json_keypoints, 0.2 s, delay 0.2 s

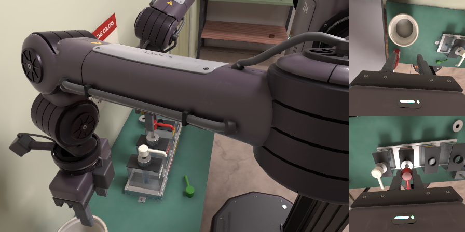R 470 86 921, 0 0 -100, -1 -100 0, 25. L 484 407 993, 0 0 -100, 0 -100 0, 51. Base. Camera 285 657 1434, 16 -76 -63, -98 -21 0
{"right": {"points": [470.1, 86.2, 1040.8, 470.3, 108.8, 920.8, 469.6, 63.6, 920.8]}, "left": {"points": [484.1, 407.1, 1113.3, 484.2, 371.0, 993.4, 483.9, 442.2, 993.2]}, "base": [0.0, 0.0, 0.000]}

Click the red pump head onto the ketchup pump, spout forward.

{"right": {"points": [469.6, 85.5, 1034.1, 470.5, 96.0, 914.1, 470.2, 75.3, 914.1]}, "left": {"points": [484.1, 406.8, 1113.3, 484.2, 370.9, 993.4, 483.9, 442.1, 993.2]}}
